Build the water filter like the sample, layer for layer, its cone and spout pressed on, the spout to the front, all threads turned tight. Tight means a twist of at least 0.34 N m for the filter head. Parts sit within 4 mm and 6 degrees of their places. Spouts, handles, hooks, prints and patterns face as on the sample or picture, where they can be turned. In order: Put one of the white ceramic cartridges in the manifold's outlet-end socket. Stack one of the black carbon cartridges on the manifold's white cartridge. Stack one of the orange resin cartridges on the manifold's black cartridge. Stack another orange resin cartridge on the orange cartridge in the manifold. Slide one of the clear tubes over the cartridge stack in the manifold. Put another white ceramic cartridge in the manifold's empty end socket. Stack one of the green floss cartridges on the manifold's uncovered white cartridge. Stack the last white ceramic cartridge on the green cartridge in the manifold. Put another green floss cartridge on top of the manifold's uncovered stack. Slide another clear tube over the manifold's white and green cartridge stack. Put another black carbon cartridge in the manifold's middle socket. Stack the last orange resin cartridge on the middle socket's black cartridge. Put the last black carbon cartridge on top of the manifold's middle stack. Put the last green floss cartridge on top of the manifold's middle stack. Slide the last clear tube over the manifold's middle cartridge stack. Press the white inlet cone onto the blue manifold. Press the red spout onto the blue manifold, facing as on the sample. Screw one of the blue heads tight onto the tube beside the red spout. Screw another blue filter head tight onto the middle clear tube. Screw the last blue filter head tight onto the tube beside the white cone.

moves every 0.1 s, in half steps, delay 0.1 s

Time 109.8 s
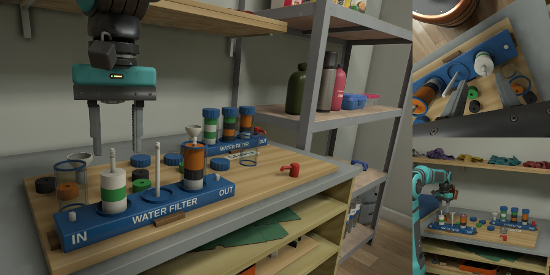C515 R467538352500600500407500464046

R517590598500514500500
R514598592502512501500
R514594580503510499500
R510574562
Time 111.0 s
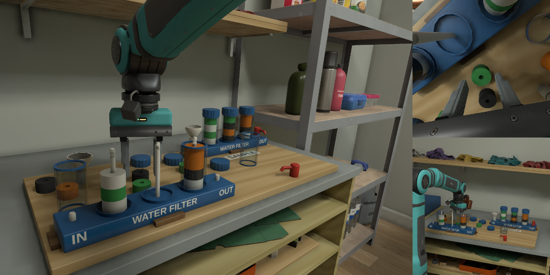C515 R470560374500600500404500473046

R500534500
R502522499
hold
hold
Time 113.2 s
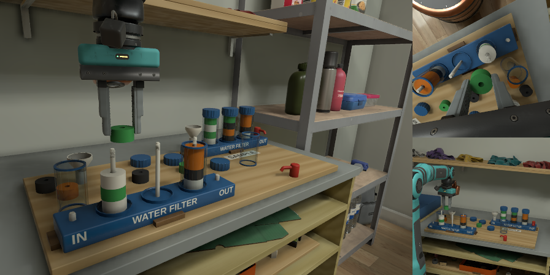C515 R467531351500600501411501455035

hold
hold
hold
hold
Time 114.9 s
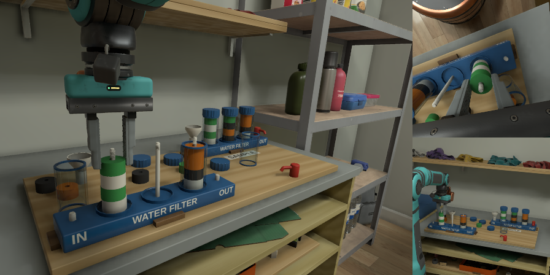C515 R466543344500600500414500449035

R501500498500500500523
hold
hold
hold
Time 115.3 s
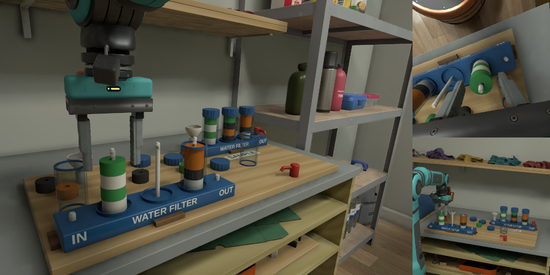C515 R466543344500600500414500449058

R500494500
R494476503503500502500
R484458507509500505500
R461456514519500511500
R440468523528500516500
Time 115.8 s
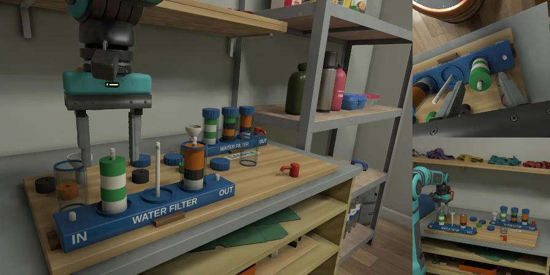C515 R465539345498600502414500449058

R424492530536500521500
R417512530538500522500
R423526529538500522500
R432530525533500519500
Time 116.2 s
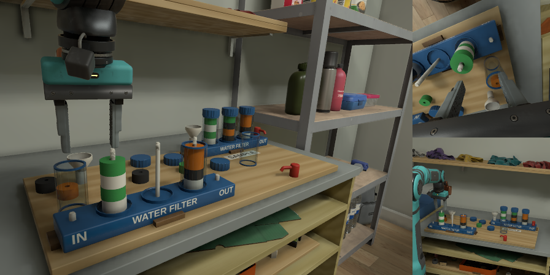C515 R453538349489597520414500450058

R453522517521500515500
hold
R492502502506500506500
R498500499
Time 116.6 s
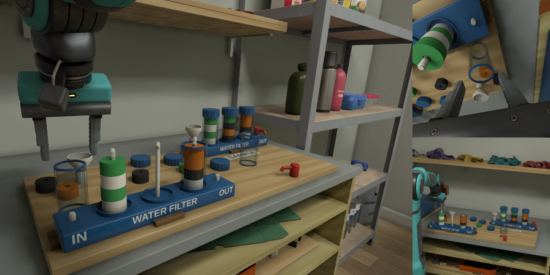C515 R446542352482593531414500450058

hold
hold
R502518501
R503538502
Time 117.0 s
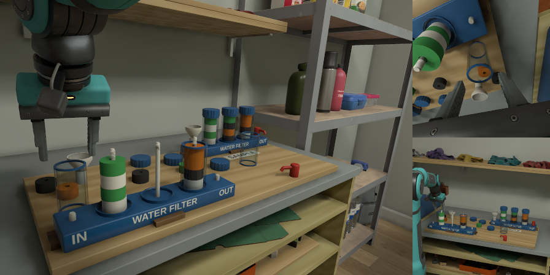C515 R446542352481593532414500450058

R503548502
R503544499
hold
R501514498
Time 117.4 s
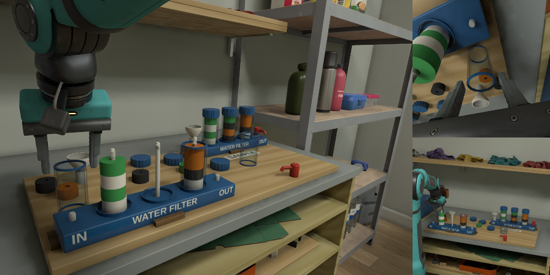C515 R446548353481593532414500450058

hold
hold
hold
hold
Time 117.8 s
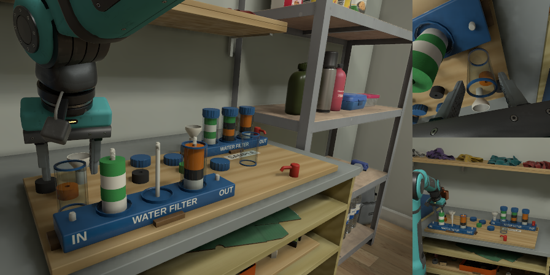C515 R446550353481593532414500450058

R503498499500500500485
hold
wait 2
R504484498
R506462497500500500496
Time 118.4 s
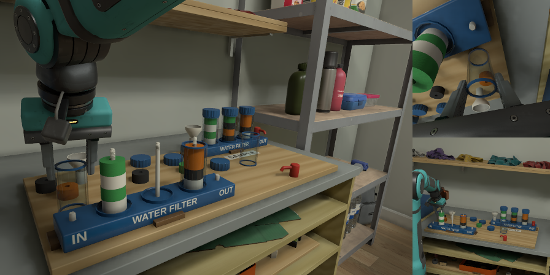C515 R446550353481593532414500450047

R513432494
R525404489
R535384483
R542374483
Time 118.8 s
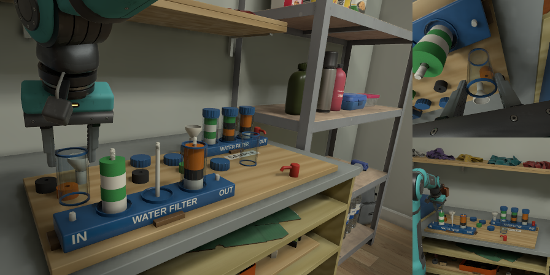C515 R448540352481593532414500450047

R550374478
R561380475
R570404471
R581440469
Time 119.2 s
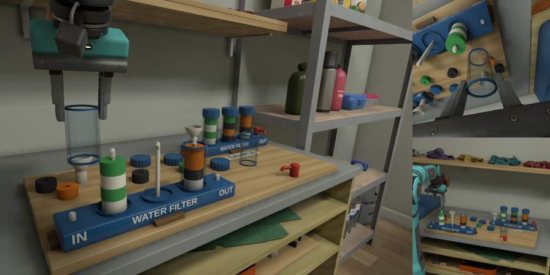C515 R455523349481593532414500450047

R570474471
R548492482
R522498490
hold
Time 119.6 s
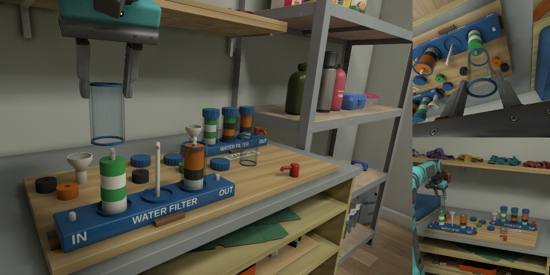C515 R466516345481593532414500450047

hold
hold
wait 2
R503518499
R503538499
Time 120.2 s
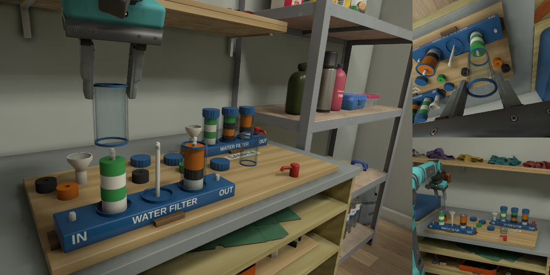C515 R466516344481593532414500450047

R503546499
R501544498
R501556498
R501578498
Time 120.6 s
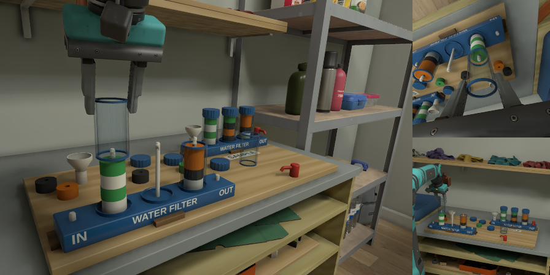C515 R466523345481593532414500450047

R503596499
R503602499
R504582498
R502556497
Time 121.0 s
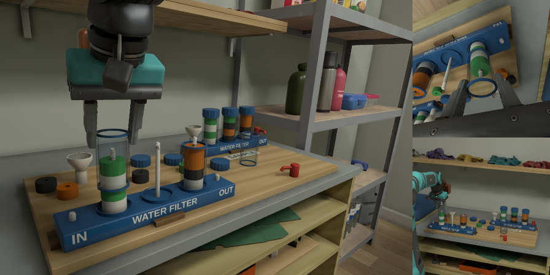C515 R466536345481593532414500450047

R501528498
R501512498
hold
hold
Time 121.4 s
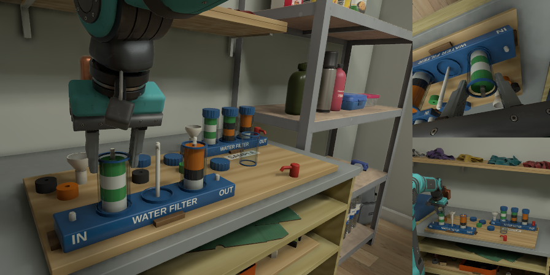C515 R466543345481593532414500450047

hold
R501498498500500500511
hold
hold
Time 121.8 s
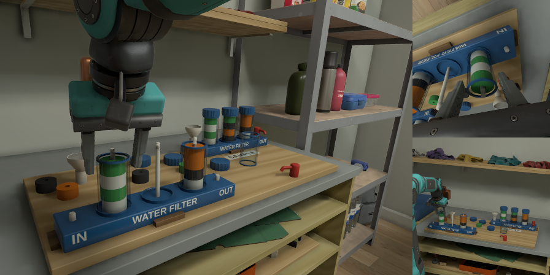C515 R466543344481593532414500450058

hold
R501484498
R501458498
R496424502500502500500
R488396509502506501500
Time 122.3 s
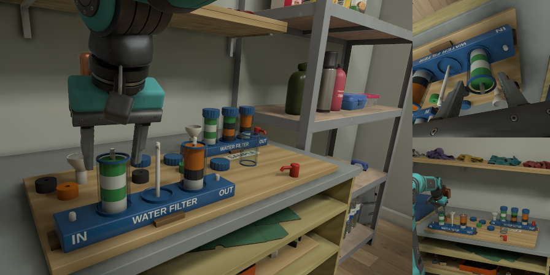C515 R466539345481593532414500450058

R464402523502516501500
R435436541505528503500
R410482556506540501500
R394520566508546502500
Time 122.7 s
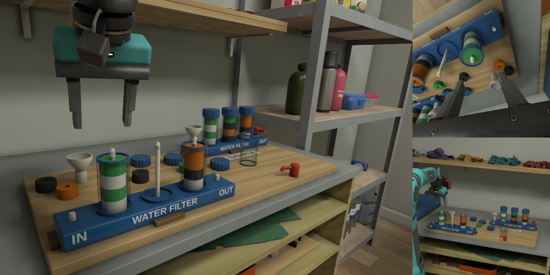C515 R458527350484592536408500461058

R388542569510550502500
R386552570509550503500
R387554570512550503500
R388556569510550502500
